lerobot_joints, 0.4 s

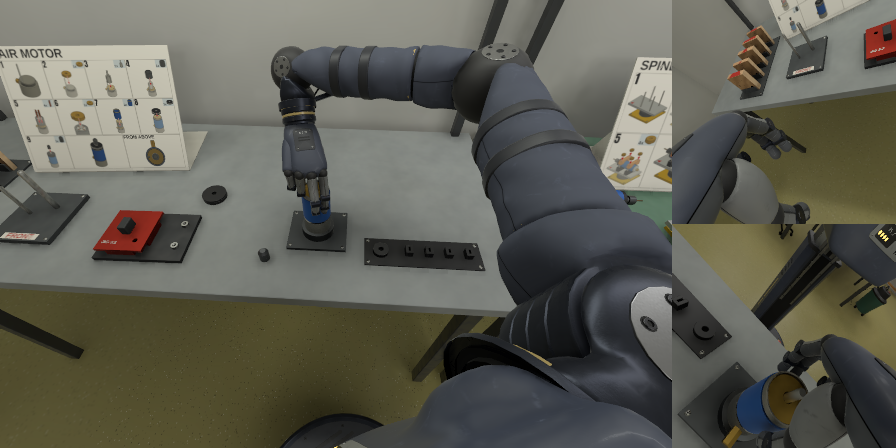R joints 97 38 -104 75 129 -103 -122, 498 -225 119, 0 0 -100, -94 34 0, 65, tips 15 7 125, 24 86 125, 6 87 125, -10 40 66, -21 39 59. L joints 76 97 -59 120 85 -70 26, 435 431 222, 0 -1 -100, -100 0 0, 56, tips 15 -11 124, 24 -82 126, 7 -82 125, -10 -41 66, -21 -39 59. Torso joints 671. Base. Head -31 50. Camera 116 -40 529, 55 -33 -76, -52 -86 0
{"right_j1.pos": 97.3, "right_j2.pos": 38.0, "right_j3.pos": -103.8, "right_j4.pos": 75.3, "right_j5.pos": 128.9, "right_j6.pos": -103.1, "right_j7.pos": -122.4, "right_grip.pos": 67, "right_thumb_x.pos": 14.8, "right_thumb_y.pos": 7.1, "right_thumb_z.pos": 124.6, "right_index_x.pos": 23.9, "right_index_y.pos": 86.4, "right_index_z.pos": 125.1, "right_middle_x.pos": 6.0, "right_middle_y.pos": 87.0, "right_middle_z.pos": 125.1, "right_ring_x.pos": -10.0, "right_ring_y.pos": 39.8, "right_ring_z.pos": 66.2, "right_little_x.pos": -21.2, "right_little_y.pos": 39.3, "right_little_z.pos": 59.3, "left_j1.pos": 76.0, "left_j2.pos": 97.0, "left_j3.pos": -58.6, "left_j4.pos": 120.0, "left_j5.pos": 85.1, "left_j6.pos": -70.4, "left_j7.pos": 25.9, "left_grip.pos": 58, "left_thumb_x.pos": 15.2, "left_thumb_y.pos": -11.2, "left_thumb_z.pos": 124.4, "left_index_x.pos": 23.8, "left_index_y.pos": -81.8, "left_index_z.pos": 125.6, "left_middle_x.pos": 6.5, "left_middle_y.pos": -81.8, "left_middle_z.pos": 125.4, "left_ring_x.pos": -10.2, "left_ring_y.pos": -40.6, "left_ring_z.pos": 66.3, "left_little_x.pos": -21.1, "left_little_y.pos": -38.8, "left_little_z.pos": 59.5, "t1.pos": 671.3, "forward.pos": 0.0, "left.pos": 0.0, "turn_left.pos": 0.0, "pan.pos": -31.2, "tilt.pos": 49.9}

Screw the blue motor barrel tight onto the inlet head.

{"right_j1.pos": 97.3, "right_j2.pos": 37.9, "right_j3.pos": -103.8, "right_j4.pos": 75.3, "right_j5.pos": 128.8, "right_j6.pos": -103.1, "right_j7.pos": -122.3, "right_grip.pos": 55, "right_thumb_x.pos": 14.8, "right_thumb_y.pos": 10.1, "right_thumb_z.pos": 124.6, "right_index_x.pos": 23.8, "right_index_y.pos": 80.4, "right_index_z.pos": 125.1, "right_middle_x.pos": 5.9, "right_middle_y.pos": 76.0, "right_middle_z.pos": 125.2, "right_ring_x.pos": -10.1, "right_ring_y.pos": 40.0, "right_ring_z.pos": 65.5, "right_little_x.pos": -20.9, "right_little_y.pos": 39.3, "right_little_z.pos": 59.3, "left_j1.pos": 76.0, "left_j2.pos": 96.9, "left_j3.pos": -58.6, "left_j4.pos": 119.9, "left_j5.pos": 85.1, "left_j6.pos": -70.5, "left_j7.pos": 25.9, "left_grip.pos": 58, "left_thumb_x.pos": 15.2, "left_thumb_y.pos": -11.3, "left_thumb_z.pos": 124.4, "left_index_x.pos": 23.8, "left_index_y.pos": -82.0, "left_index_z.pos": 125.6, "left_middle_x.pos": 6.6, "left_middle_y.pos": -82.0, "left_middle_z.pos": 125.4, "left_ring_x.pos": -10.3, "left_ring_y.pos": -40.6, "left_ring_z.pos": 65.9, "left_little_x.pos": -21.1, "left_little_y.pos": -38.9, "left_little_z.pos": 59.0, "t1.pos": 671.3, "forward.pos": 0.1, "left.pos": 0.0, "turn_left.pos": 0.0, "pan.pos": -31.2, "tilt.pos": 49.9}
